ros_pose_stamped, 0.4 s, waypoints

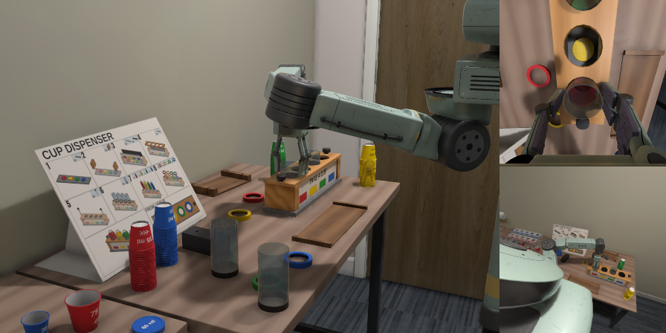R 650 -137 114, 0 0 -100, -100 4 0, 64. Base. Camera 125 1189 507, 42 -87 -26, -90 -44 -1
pose: {position: {x: 0.6497, y: -0.1370, z: 0.1141}, orientation: {x: -0.694, y: 0.720, z: 0.001, w: 0.003}}
gripper: {position: 0.0639}
base: {forward: 0.0000, left: 0.0000, turn_left: 0.000}

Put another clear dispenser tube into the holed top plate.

pose: {position: {x: 0.6492, y: -0.1248, z: 0.1545}, orientation: {x: -0.694, y: 0.720, z: 0.001, w: 0.003}}
gripper: {position: 0.0719}
base: {forward: 0.0001, left: 0.0000, turn_left: 0.000}
